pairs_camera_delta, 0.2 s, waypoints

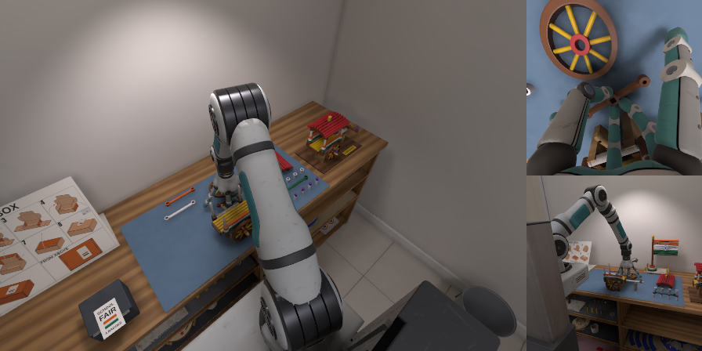R -139 91 1054, 0 67 74, 65 57 -51, 16, tips 0 -16 146, 100 -32 140, 9 13 146, -9 13 146, -99 -32 141. Base. Camera 887, 0 -67 -74

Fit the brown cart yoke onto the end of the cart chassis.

position x=-1 y=-26 z=-28 grip=-15 thumb thumb_x=+0 thumb_y=+8 thumb_z=-5 index index_x=-3 index_y=+1 index_z=+2 middle middle_x=-3 middle_y=-7 middle_z=-4 ring ring_x=+3 ring_y=-6 ring_z=-4 little little_x=-1 little_y=+0 little_z=-1
